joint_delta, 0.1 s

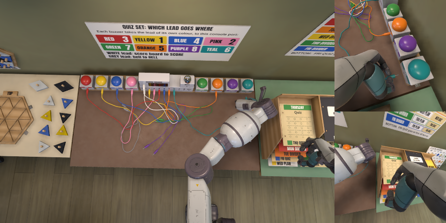R joints 121 67 -89 131 78 -91 96, 561 -242 342, -18 24 -96, 84 -47 -27, 10, tips 24 37 133, 26 80 135, 9 54 92. L joints 84 1 -71 59 39 -86 158, 882 -145 44, 39 -46 -79, 2 -86 51, 0, tips 25 -44 133, 27 -69 136, 9 -56 78. Torso joints 493. Base. Camera 544 338 1236, 22 0 -98, 2 -100 1

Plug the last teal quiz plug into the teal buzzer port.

R500500500500500500500501t500500500i500500499m500501500 L499502500502497501502500t501492496i502508495m500500500 B500500500
